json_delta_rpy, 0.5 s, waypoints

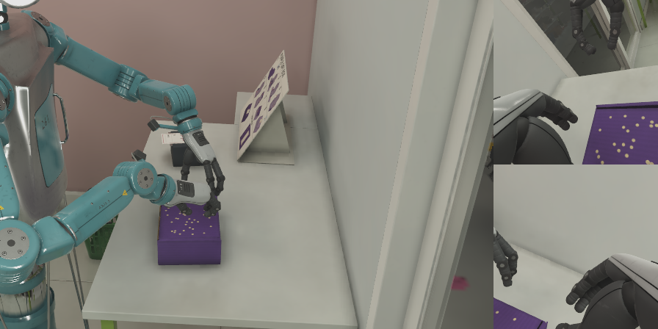R 477 -169 195, 13 50 -86, 99 -2 14, 26, tips 15 27 124, 21 67 126, 4 68 126. L 485 0 162, -6 -7 -100, -69 73 -1, 91, tips 15 6 124, 21 -100 126, 4 -100 126. Base. Camera 442 -1317 933, 11 87 -47, 99 -10 5

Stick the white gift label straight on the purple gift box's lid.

{"right": {"position": {"x": 0.2, "y": -0.4, "z": 6.4}, "rotation": {"roll": 0.0, "pitch": 0.1, "yaw": -0.1}, "thumb": {"thumb_x": -0.2, "thumb_y": 0.2, "thumb_z": 0.1}, "index": {"index_x": 0.0, "index_y": 0.2, "index_z": 0.0}, "middle": {"middle_x": 0.0, "middle_y": -0.1, "middle_z": 0.0}}, "left": {"position": {"x": 0.2, "y": 0.1, "z": 6.1}, "rotation": {"roll": 0.1, "pitch": 0.1, "yaw": 0.0}, "thumb": {"thumb_x": 0.5, "thumb_y": 0.3, "thumb_z": 0.4}, "index": {"index_x": -0.1, "index_y": 0.1, "index_z": 0.0}, "middle": {"middle_x": 0.1, "middle_y": 0.6, "middle_z": 0.2}}, "base": {"forward": 0.2, "left": 0.1, "turn_left": 0.0}}
